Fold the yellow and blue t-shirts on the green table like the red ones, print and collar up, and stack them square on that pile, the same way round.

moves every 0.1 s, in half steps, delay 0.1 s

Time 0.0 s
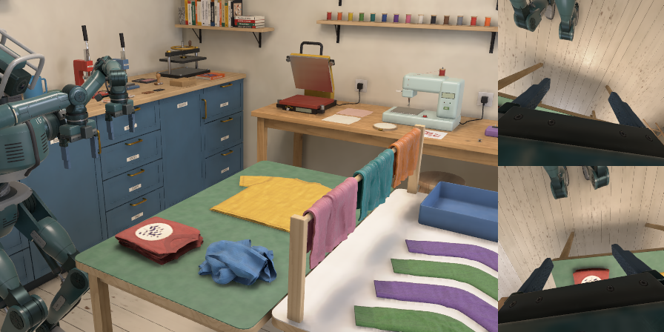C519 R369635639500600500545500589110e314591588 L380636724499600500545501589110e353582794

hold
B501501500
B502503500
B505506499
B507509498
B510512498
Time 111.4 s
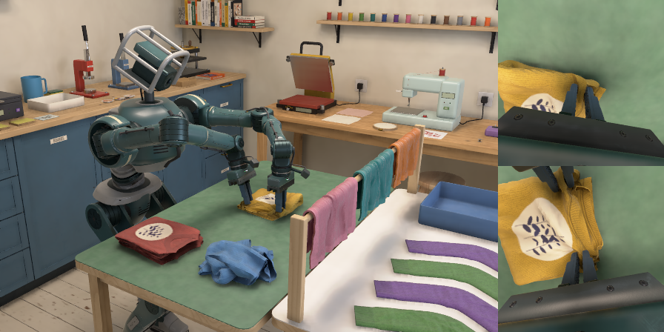C519 R503684672526595483446500416008e445604625 L528683655500600500446500416025e516621729

L500500500500500500533
hold
hold
hold
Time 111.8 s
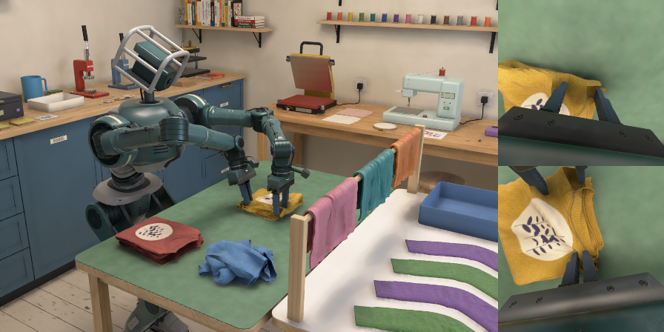C519 R503684672526595483446500416008e445604625 L528683655500600500446500416058e516621729

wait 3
L499500496
L494498490
L492494490
L495490493
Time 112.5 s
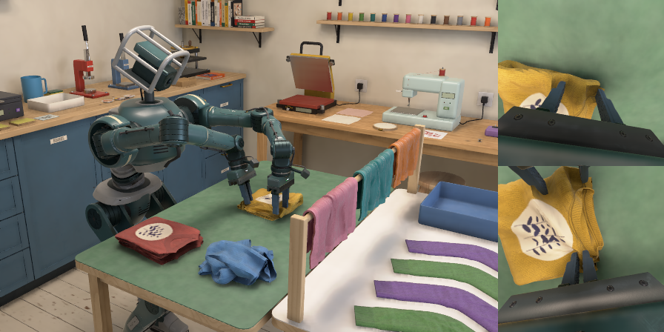C519 R503684672526595483446500416008e445604625 L527682654500600500446500416058e515621728

L499486496
L498482498
L500480500
L500482500
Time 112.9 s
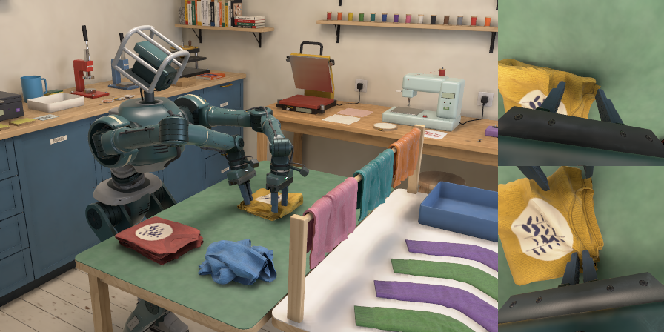C519 R503684672526595483446500416008e445604625 L527679653500600500446500416058e515619727

L500488500
hold
hold
hold
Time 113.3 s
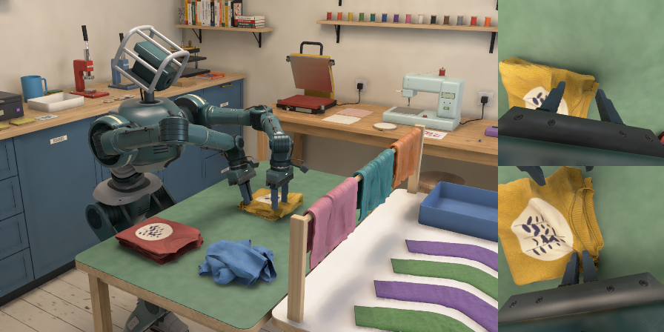C519 R503684672526595483446500416008e445604625 L527677653500600500446500416058e515619727

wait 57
L500504502502500498500e498494500
L500510502503500495500e497494495
L500518502504500491500
L499524504502500490500
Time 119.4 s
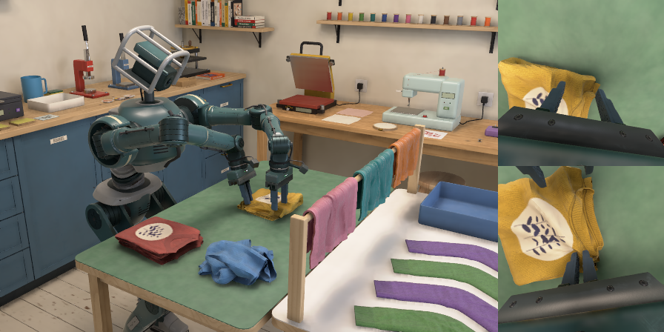C519 R503684672526595483446500416008e445604625 L527680653504600502446504416058e514618727

L500526502502500492500
L502530500503500495500
L500532500
L500526500500500498500
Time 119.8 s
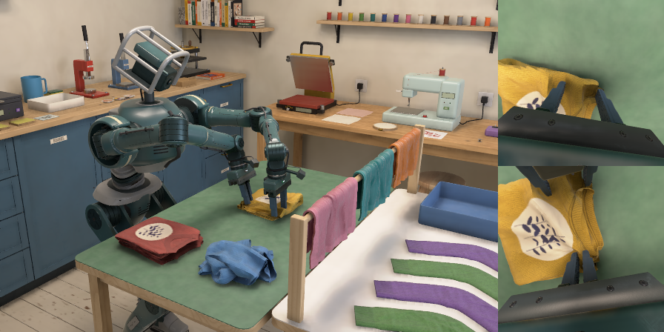C519 R503684672526595483446500416008e445604625 L527686654508600504446507416058e514621726

L500516500
hold
hold
hold
R500502500
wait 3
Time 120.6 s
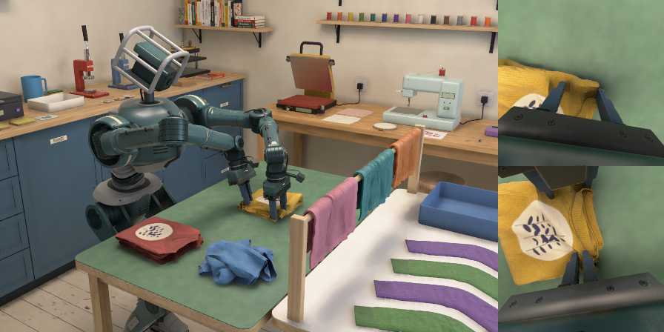C519 R503684672526595483446500416008e445604625 L527687654508600503447507416058e514621726

L500506500500500500490
L500506500500500500490
L500506500500500500490
L500506502500500500490
L500506502500500500490
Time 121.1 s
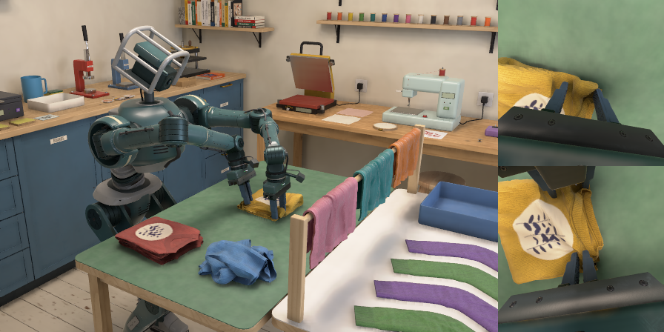C519 R503684672526595483446500416008e445604625 L527687654508600503447507416039e515621726

L500506500500500500490
L500506500502500500490
L500506500502500500490
L500506500500500502490
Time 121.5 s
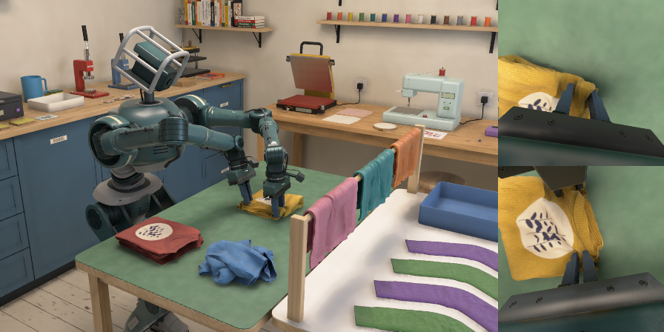C519 R503684672526595483446500416008e445604625 L527687654509600504447508416024e514621726

L500506500500500502490
L500508500500500500490
L498508498500500500493
L498508498500500500494
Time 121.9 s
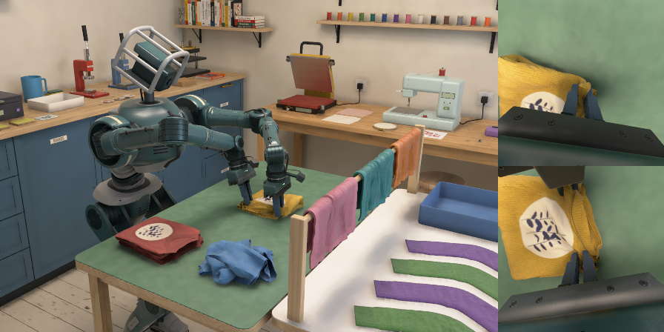C519 R503684672526595483446500416008e445604625 L527687654509600504447508416011e514621726

L500508500500502502495
L500508500500502502495
L500508500500500502495
hold
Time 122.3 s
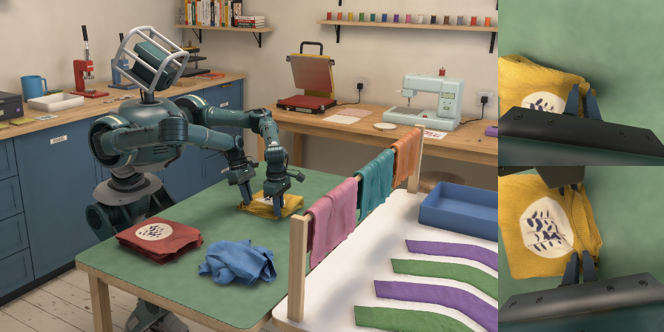C519 R503684672526595483446500416008e445604625 L527687654508600504446507416010e514621726

hold
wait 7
R500488498 L502494502
R498474498 L505480507498500502500
R498460500 L506466512497500503500
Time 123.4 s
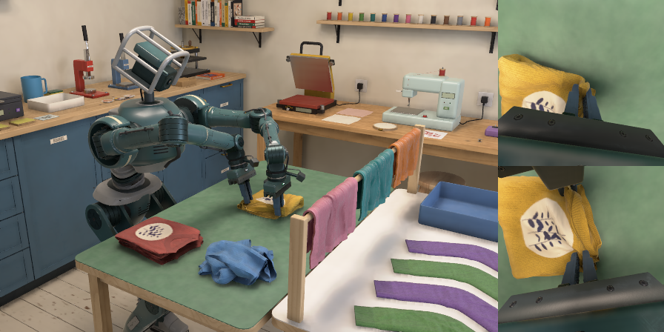C519 R503681671526595483446500416008e445603624 L528685654508600503446507416010e515620727

R500456500 L508456512497500505500e507476522
R502450500498500502500 L508450512494500507500e508470520
R500450502493500505500 L508448512494500509500
R501450506493500505500 L508450512492500508500
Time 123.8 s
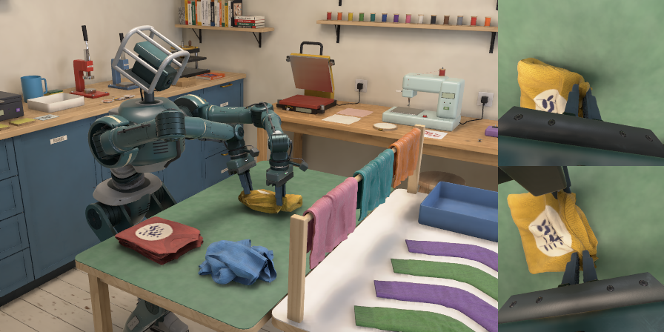C519 R503671671525595481446497416008e443598625 L529675657503600500446501416009e517615732

R503452507493502505500 L506450510492500508500
R505456507493502505500 L506454510492500508500
R504462509495502505500 L505458507492502508500
R505470507495502503500 L503466507494502507500
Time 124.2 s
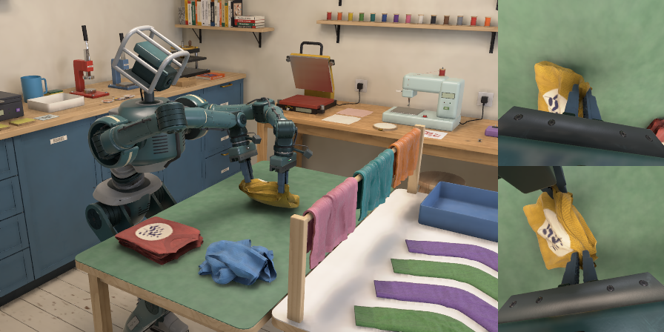C519 R504661673521595476445491417008e444593630 L530664659496600493446492416009e518613736

R503476507 L501472504495500505500
R501488504498500502500 L502484502
hold
R500500500 L500502500500500502500
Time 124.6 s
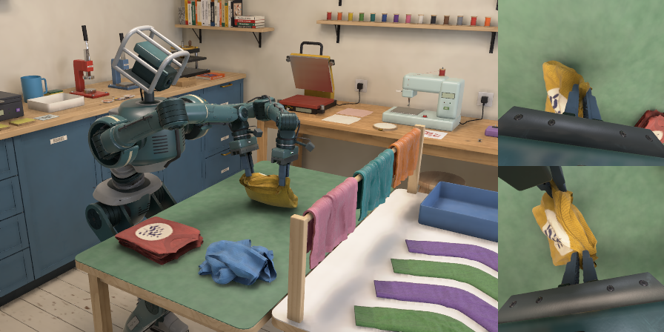C519 R504659674521595475445490417008e444592632 L531661660495599491447490416009e518612738

hold
hold
hold
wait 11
R500488500500498500500 L500488500
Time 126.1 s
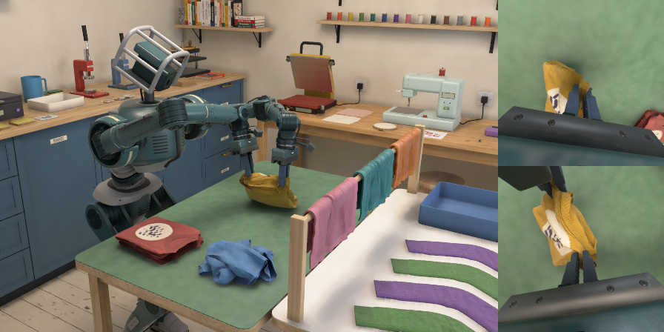C519 R504659674521595475445490417008e444592632 L531662660494599491447489416009e518612738

R500478500 L500476500500498500500
R500468500502496498500 L500468500502496498500
R500468502502496498500 L500468500502496498500
R497466503502496498500 L498464500502496498500
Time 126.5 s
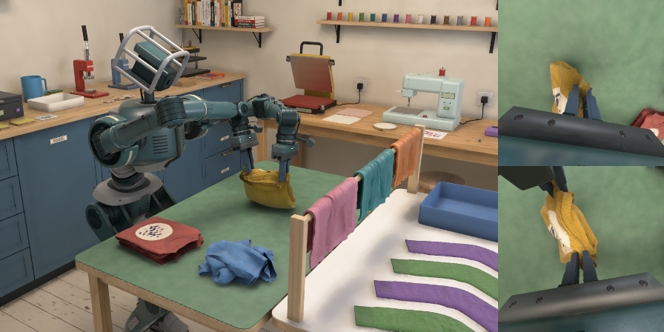C519 R504653674522595476447491416008e442590631 L531656660495600492448491415009e518609737

R495464503502494500500 L498462502502496498500e491472496
R495462503502494500500 L497464503502494498500
R496464501502492498500 L497466503502492500500
R491466502502486498500 L497468505502486500500
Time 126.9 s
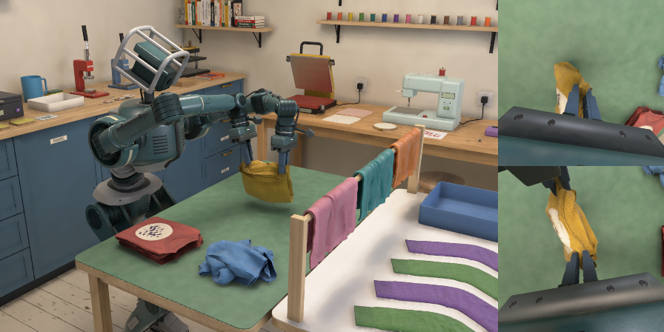C519 R503644675524595479452493412008e440587630 L530648660496600494453493412009e516604736

R486470499504478499500 L492468508502478498500
R477470495504470499500 L484468515504472499500
R469470491504468499500 L479470520504468499500
R461472489504466499500 L473472527504466499500
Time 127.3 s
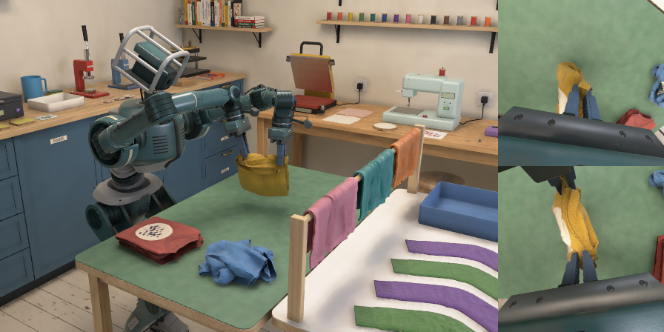C519 R499639674528595487469496405008e434586623 L527642663498600496469496405009e515601738

R456476486504464499500e453498453 L471474530504466499500
R456480486504464499500 L467478529506464499500
R458482488506464499500 L465482529506464501500
R459486489506462501500 L463486528506464501500e497478522
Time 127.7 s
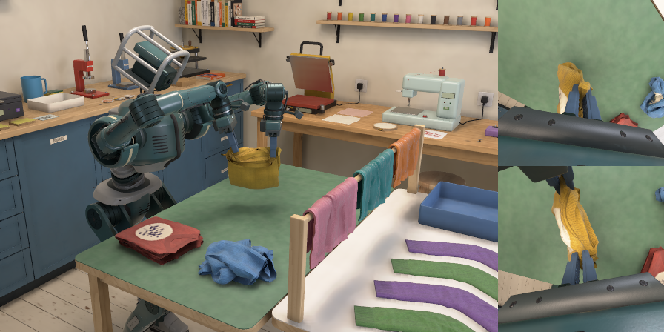C519 R490634671531595498494500400008e425587613 L520637669500600500494500400009e515597743

R461488489504464501500 L461488528504464501500e496476520
R461490491503464503500 L458488530504462501500
R461492493503464503500 L456490531503462503500
R462492494503464503500 L454492531505464503500
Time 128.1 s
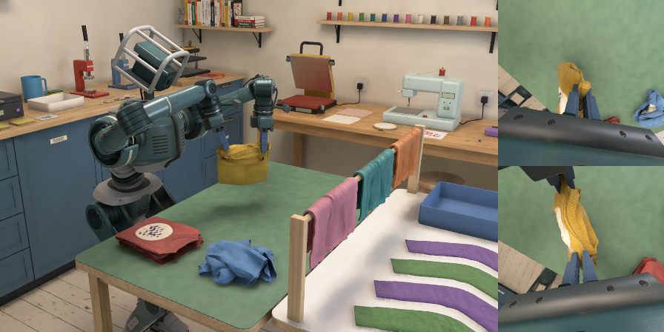C519 R481632669529595510524503403008e418591606 L510635676499600502523503403009e515593748

R464494494504464501500 L452492530505464503500
R464494494504464501500 L452494530503464503500
R466496494503464503500 L455494529504466501500e493480521
R468498495503466503500 L455496527505466503500e492480517
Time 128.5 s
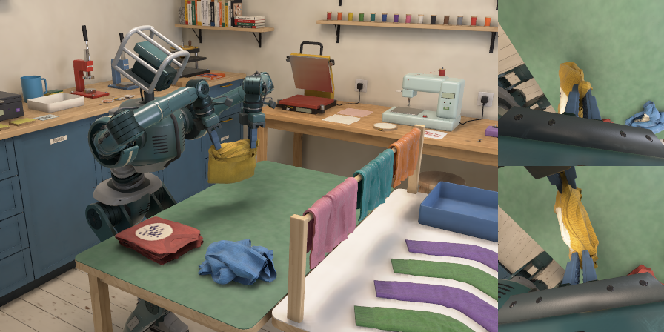C519 R474630668525595519545506411008e413596601 L502633682498600505544505410009e514590753

R470498495503468503500 L454498522505468503500e493484513
R474500496503470503500 L456500521503470503500e495488513
R476500497503472503500 L459500519503472503500e495488513
R478500497503472503500 L461500518503472505500e495490511
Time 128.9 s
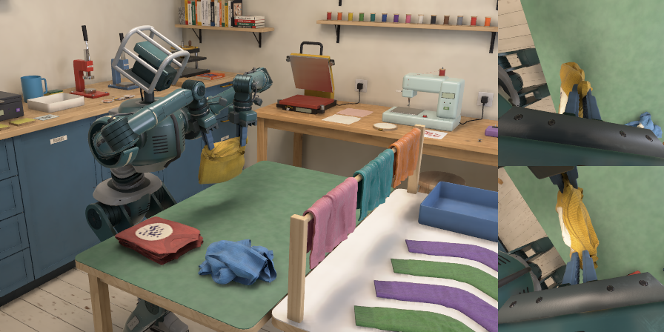C519 R469630667519595526563509423007e410600598 L493633686495600507562508422009e513587755

R478500497503474505500 L462500516503474505500e494490509
R480500498503476505500 L463500516503476505500
R482500498502478502500 L466500515503478503500
R486500499502478502500 L469500511503480503500
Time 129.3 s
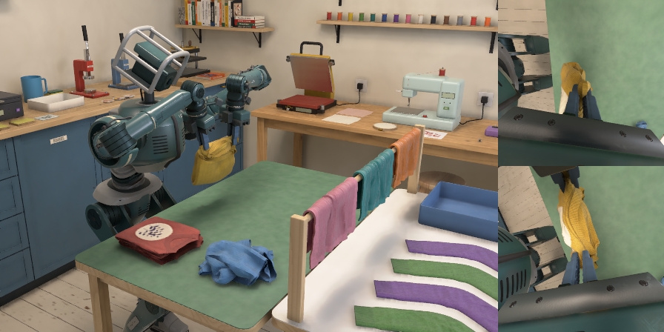C519 R464630666511594531576512436007e409602597 L485633689491599508575512434009e512585757

R486502499502480502500 L471500510502482502500
R488500499502484502500 L475500509502482502500
R490500498502486502500 L478498507502486502500
L487498505502492502500
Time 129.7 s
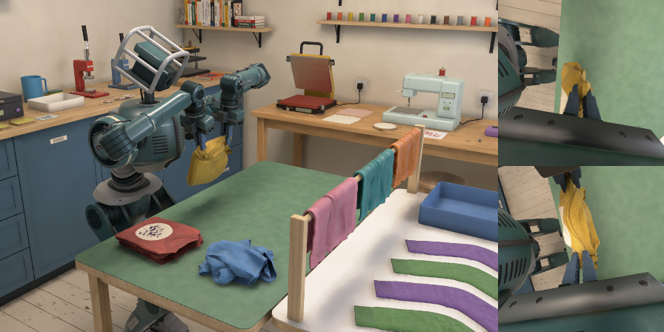C519 R462630666506594533584514447007e410604596 L479633691489599508582514444009e511583758

R498500500
hold
L500500500500498500500
hold
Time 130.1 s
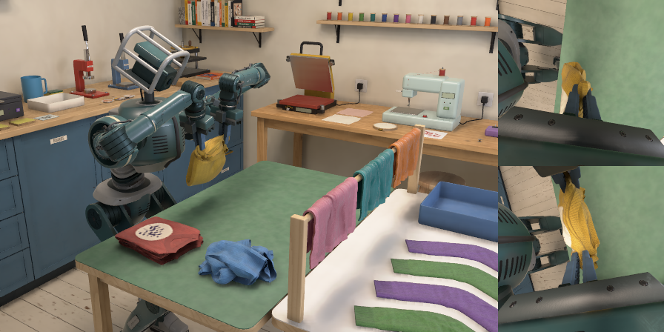C519 R462630666505594533584514447007e410604596 L479633692488599508582514445009e511583758

hold
hold
hold
B500498500
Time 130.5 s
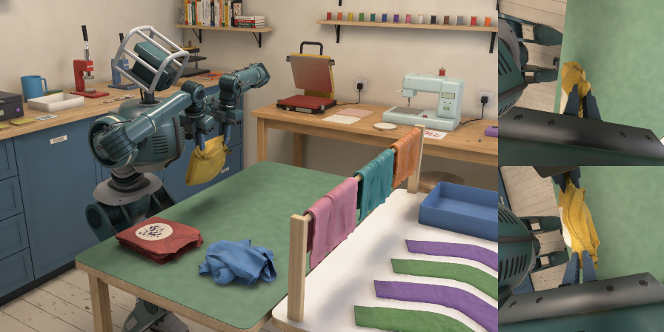C519 R462630666505594533584514447007e410604596 L479633692488599508583514445009e511583758

B500493500
B500486500
B500479500
B500473500
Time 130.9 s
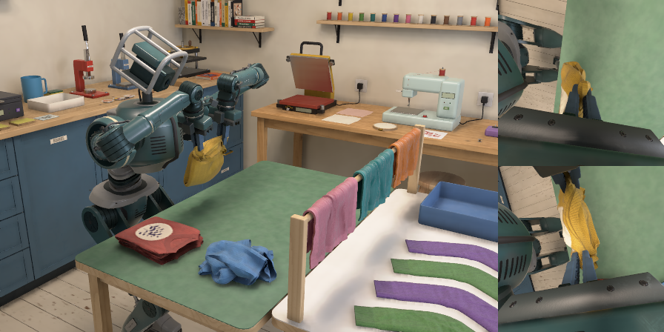C519 R459630662505594533584514447007e407604592 L476633687488599508583514445009e508583754

B500469500
B500467500
B500465500
B500464500
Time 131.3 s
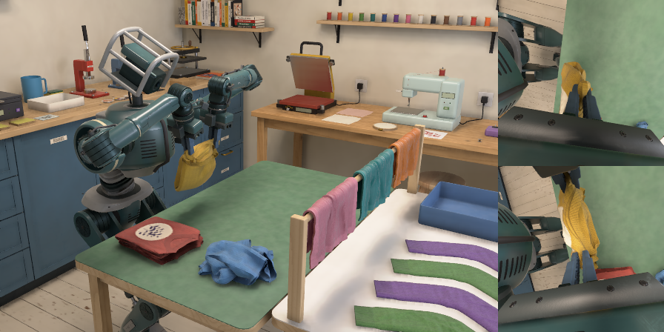C519 R451630650505594533584514447007e399604581 L468633676488599508583514445009e500583742

B500464499
B500467499
B500470500
B500475500
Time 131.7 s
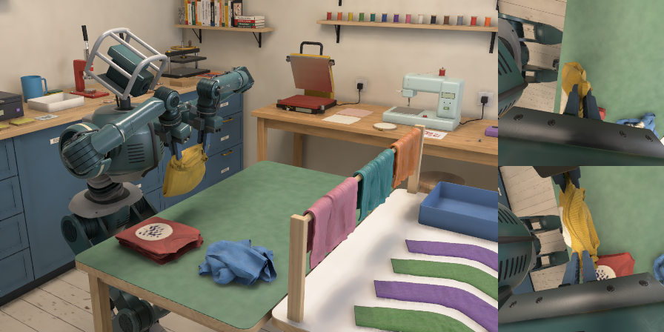C519 R443630637506594533583514447007e391604569 L460633662488599508582514445009e493583730

B500480500
B500486500
B500492500
hold
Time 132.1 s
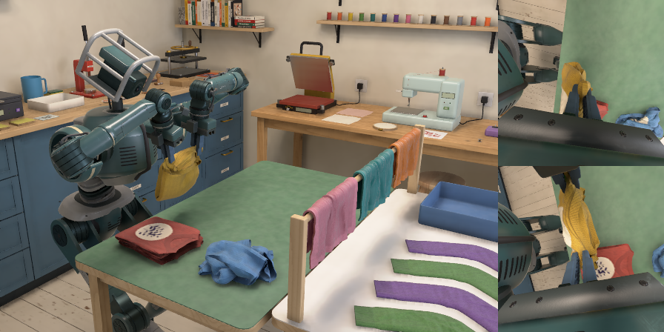C519 R440630632506594533583514447007e388604563 L457633658488599508582514445009e489583725

hold
B500499500
B500497500
B500496500
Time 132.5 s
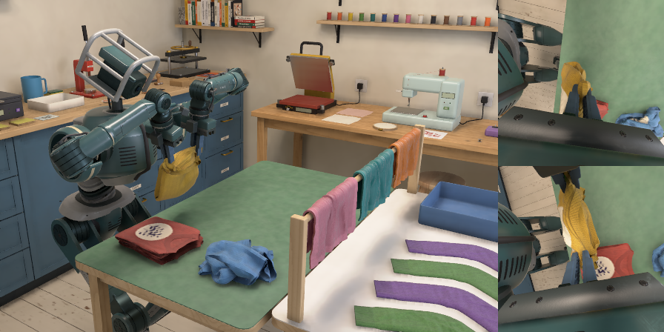C519 R440630632505594533583514447007e388604563 L457633658488599508582514445009e489583724

B500495500
B500494500
B500493500
B500493500
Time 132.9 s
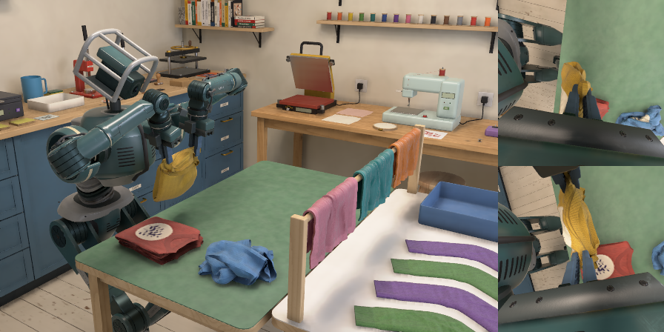C519 R438630630505594533583514447007e386604561 L455633656488599508582514445009e488583722

B500492500
B500491500
B500491500
B500491500
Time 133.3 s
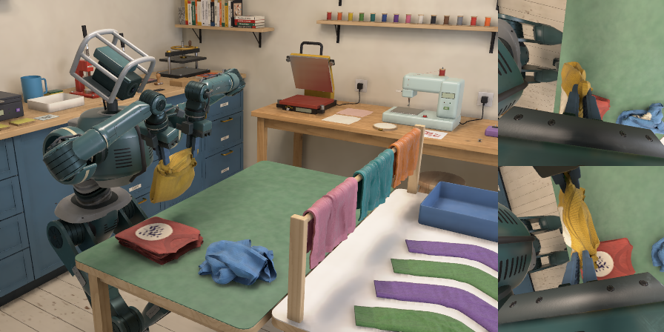C519 R436630627505594533583514447007e384604558 L453633653488599508582514445009e486583719

B500490500
B500489500
B500489500
B500489500
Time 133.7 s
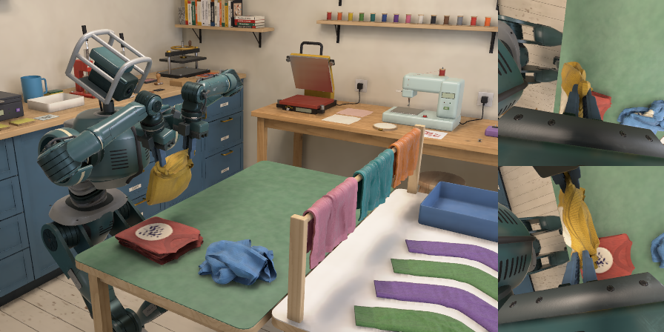C519 R434630623505594533583514447007e382604554 L451633649488599508582514445009e483583716

B500489500
B500489500
B500489500
B500489500
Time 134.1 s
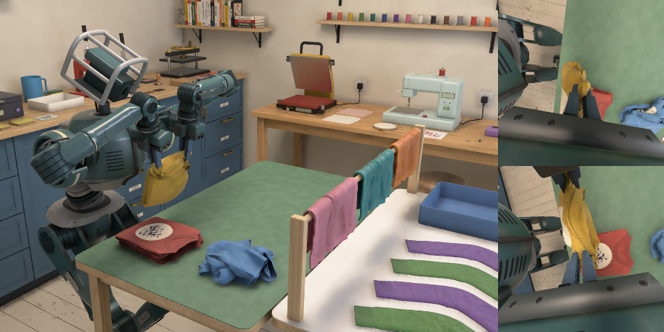C519 R431630619505594533583514447007e379604550 L449633645488599508582514445009e481583712

B500489500
B500489500
B500490500
B500491500
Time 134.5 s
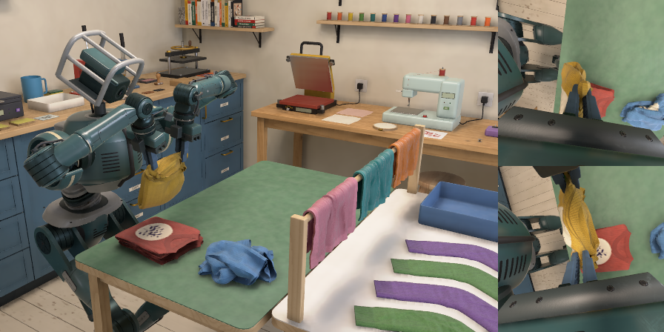C519 R429630616505594533583514447007e377604546 L446633641488599508582514445009e478583708

B500491500
B500492500
B500492500
B500493500
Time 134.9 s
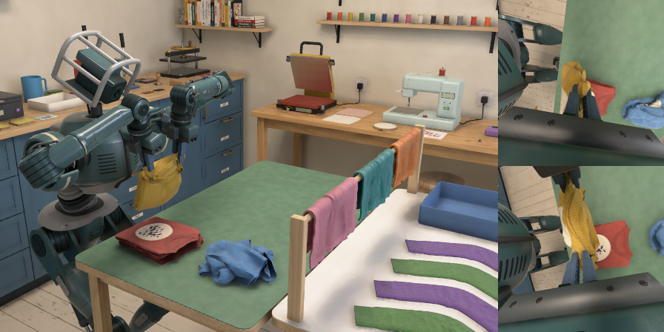C519 R427630613505594533583514447007e375604543 L444633638488599508582514445009e476583705

B500494500
B500495500
B500495500
B500496500
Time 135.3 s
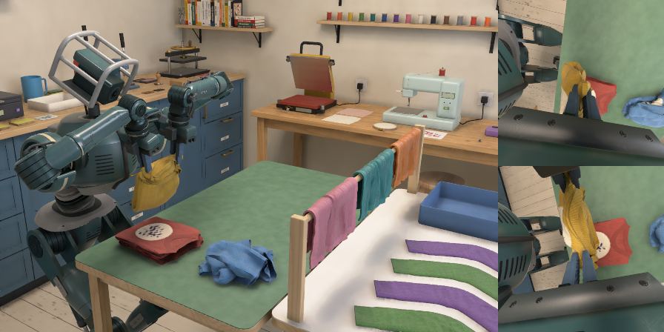C519 R426630611505594533583514447007e374604541 L443633636488599508582514445009e475583703

B500497500
hold
hold
hold
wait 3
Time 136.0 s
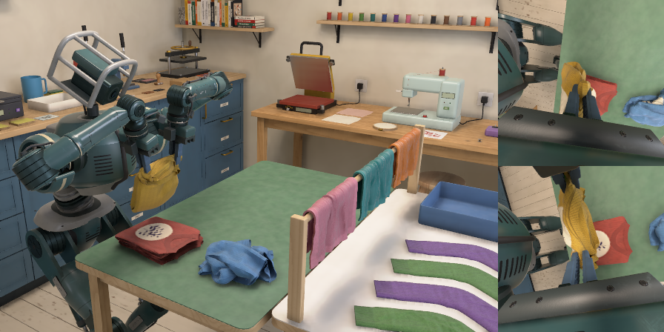C519 R425630610505594533583514447007e373604541 L442633636488599508582514445009e475583702

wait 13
R494500492 L494500492
R486502482 L487502485
R481504477 L481504477
R479506477 L479506475
R481508475 L481508475
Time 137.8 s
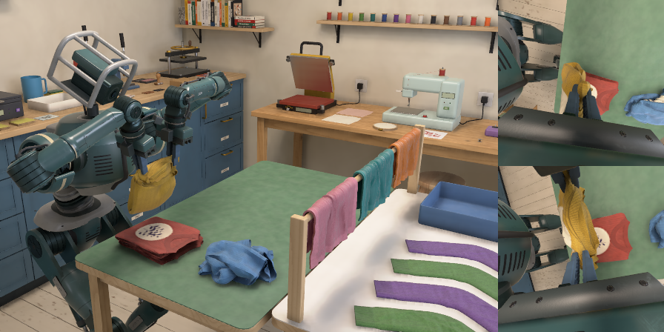C519 R422631607506594533583514447007e368606539 L440634633488599508582514445009e474582697

R481512473 L483512476
R481522473 L481518475
R481530473500500500500 L483526474
R484538478 L485534476500500500500e494502472
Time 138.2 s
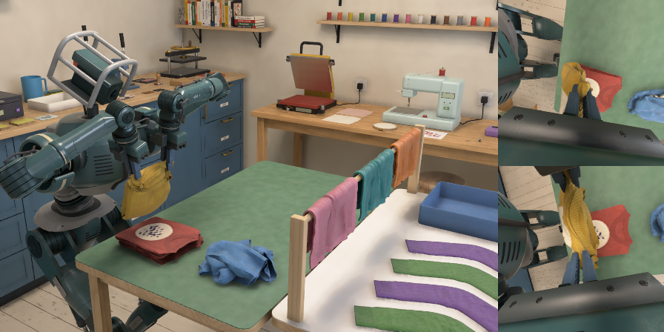C519 R418634601506594533583514447007e362610536 L436637627488599508582514445009e473583691

R490540481 L488538479
R502538482 L498538483500500502500
R517534481502500502500 L509534486502500502500
R532532478503500505500 L524532483502500502500
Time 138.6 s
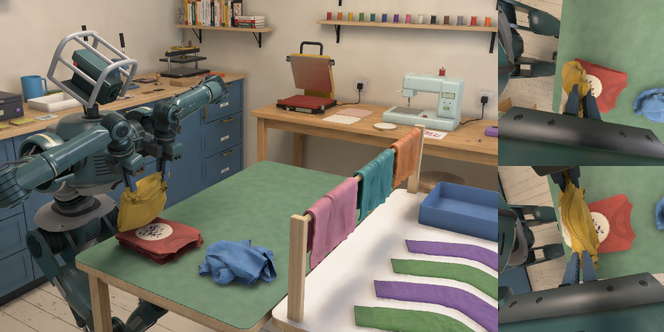C519 R418643597505594534583514446007e358615535 L435645623488599508582515445009e473586686

R538530478 L531530480502500502500
R536530477 L531530480
R532532478 L531532480
R529536480e506510499 L527534481e505516489
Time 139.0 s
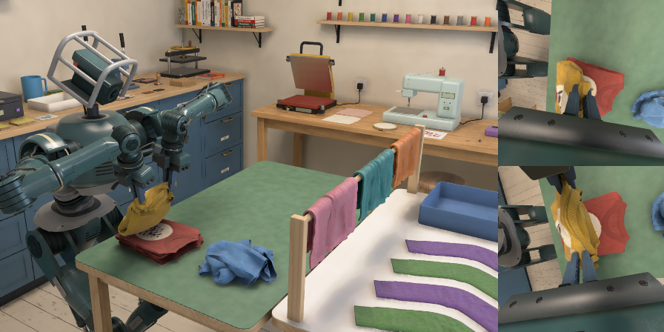C519 R425649592504594535583516447007e362619535 L440651619486599509582516445009e475591684

R527536481498500498500 L524534483498500498500e502512490
R524536485497500495500 L522534484e502512490
R522536486 L520534486497498497500e504514491
R517536487497500495500 L517532489497498495500
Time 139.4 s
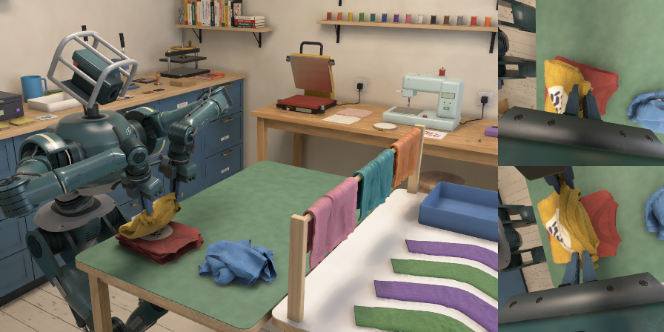C519 R430657589505594533583514447007e363621535 L445658616487599508582515444009e476594682

R515534489497502495500 L514530493497500495500
R510532490497502495500 L510530492497500495500
R510530492497500495500 L510528494497500495500
R508528494497500495500 L505526495497498495500
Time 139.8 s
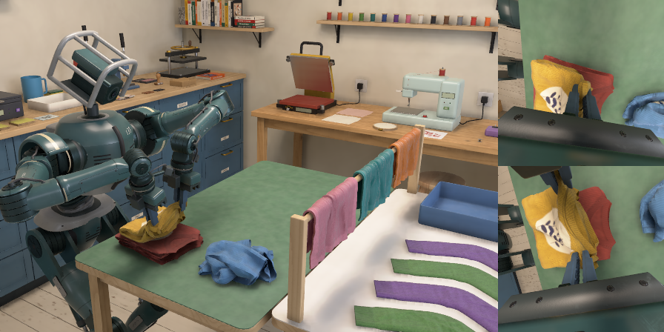C519 R433664587508595532583511446007e362624535 L448665614491599506582511444009e477596681

R507526495497500495500 L505524495497498495500
R505524495497500497500 L505522497
R505520497 L502518498498500498500
R502510498498502498500
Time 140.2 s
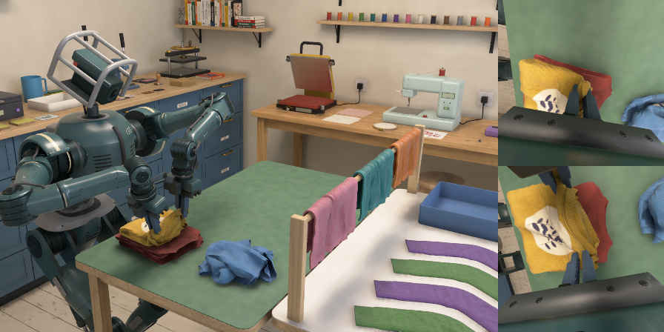C519 R435669586511595530583507445007e362626535 L449670613493600504583508444009e477598680

L500504500
R498500500500500500500
hold
hold
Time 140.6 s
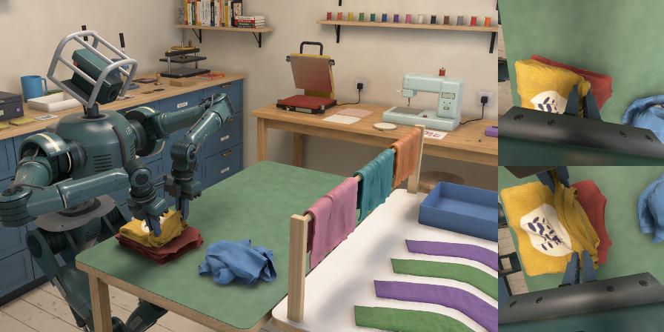C519 R435670586512595529583507445007e362626534 L449671613494600504583507444009e477598680

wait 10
R500508500 L500508500498500498500
R500518500498500498500 L498516498
R498526498 L498522498498500498500
R498526498498500498500 L498524500498498498500
